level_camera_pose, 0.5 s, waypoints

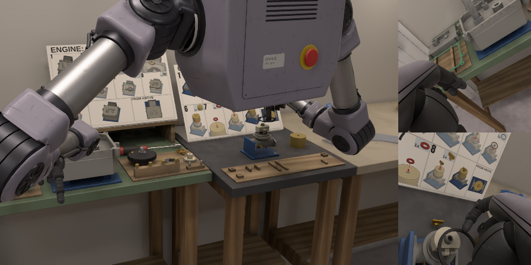R 241 465 1515, -3 100 0, 16 0 99, 33, tips 15 14 113, 24 79 114, 5 44 67, -12 42 59, -27 39 54. L -328 479 981, 0 100 0, 55 0 -83, 96, tips 15 12 123, 26 -105 124, 5 -106 125, -16 -106 122, -40 -102 103. Base. Camera 597, 1 32 95, 100 -2 0
R560616629497600500516500599033t500500500i500500500m500500500r500500500l500500500 L418620495500600500555500417096t500500500i500500500m500500500r500500500l500500500 B500500500

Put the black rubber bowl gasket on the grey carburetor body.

R558622634497600501512500599029t500503500i500497499
